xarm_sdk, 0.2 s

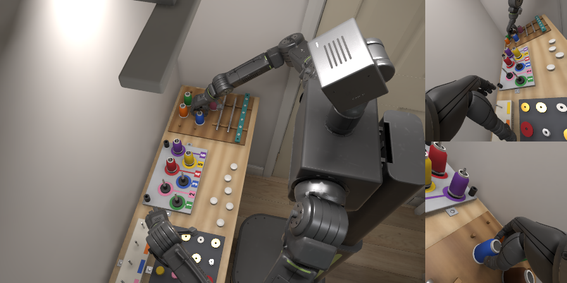R 482 -367 59, 0 0 -100, 99 17 0, 20, tips 12 16 105, 12 61 106, 5 36 62, -9 34 55, -18 33 50. L 451 188 196, 0 0 -100, -57 82 0, 81, tips 13 10 103, 18 -89 104, 3 -89 105, -11 -90 102, -24 -88 86. Base. Camera 236 504 1201, 12 -54 -83, -98 -21 0
right.set_servo_cartesian([481.6, -366.5, 59.1, -179.9, 0.0, 99.8])
right.set_gripper_position(213)
right.move_thumb(12.5, 15.8, 104.7)
right.move_index(12.2, 61.1, 105.7)
right.move_middle(5.5, 36.1, 62.4)
right.move_ring(-8.5, 34.1, 55.4)
right.move_little(-17.6, 33.1, 49.8)
left.set_servo_cartesian([451.5, 187.7, 196.2, 179.8, -0.1, -145.0])
left.set_gripper_position(850)
left.move_thumb(12.6, 10.3, 103.3)
left.move_index(17.7, -89.0, 104.3)
left.move_middle(3.3, -89.5, 105.3)
left.move_ring(-10.6, -90.1, 102.1)
left.move_little(-23.7, -87.9, 85.8)
base.move(0.0, 0.0, 0.0)

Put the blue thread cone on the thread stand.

right.set_servo_cartesian([482.0, -366.5, 59.0, -179.9, 0.0, 99.8])
right.set_gripper_position(204)
right.move_thumb(12.5, 17.1, 104.2)
right.move_index(12.7, 56.5, 105.2)
right.move_middle(5.4, 36.2, 61.8)
right.move_ring(-8.7, 34.2, 54.6)
right.move_little(-18.0, 33.1, 49.2)
left.set_servo_cartesian([451.6, 187.6, 196.2, 179.8, -0.1, -145.0])
